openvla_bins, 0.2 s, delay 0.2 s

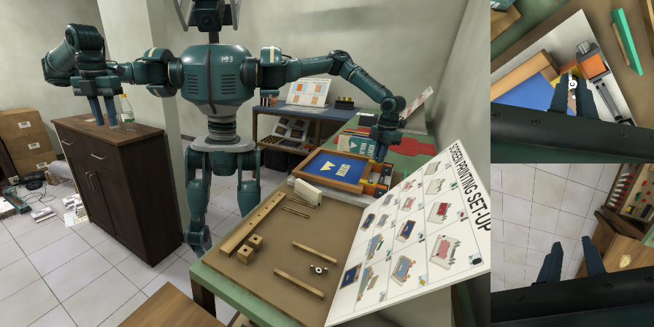R -398 -121 648, 1 91 41, 100 2 -8, 29. L 531 -21 896, 0 91 42, 19 41 -89, 12. Base. Camera 450, -1 -91 -42

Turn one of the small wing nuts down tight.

128 128 128 128 128 128 68 128 128 128 128 88 110 104 128 128 128
